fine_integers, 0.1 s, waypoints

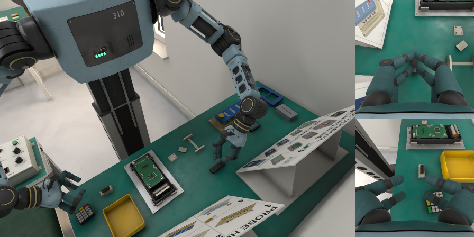R 253 -290 65, 1 77 -64, 100 -2 0, 34, tips 19 -25 110, 19 25 110, -19 25 109, -19 -25 109. L 456 156 66, 0 -60 -80, -100 2 -1, 0, tips 19 6 130, 19 -7 130, -19 -10 132, -19 11 132. Base. Camera 726 -189 741, -57 37 -73, 60 80 -6
25297,-28986,6525,-17147,-16871,-8074,3381,1857,-2523,10961,1857,2478,10971,-1857,2485,10936,-1857,-2510,10949,45599,15648,6612,18380,-18726,6136,0,1852,602,13036,1857,-704,13032,-1857,-998,13174,-1857,1062,13160,0,0,0

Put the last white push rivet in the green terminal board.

25307,-29014,6512,-17147,-16865,-8077,3397,1857,-2514,11024,1857,2535,10913,-1857,2493,10927,-1857,-2542,10946,45597,15671,7519,18218,-18663,6152,0,1852,350,12896,1857,-356,12873,-1857,-193,12855,-1857,397,12881,26,21,2
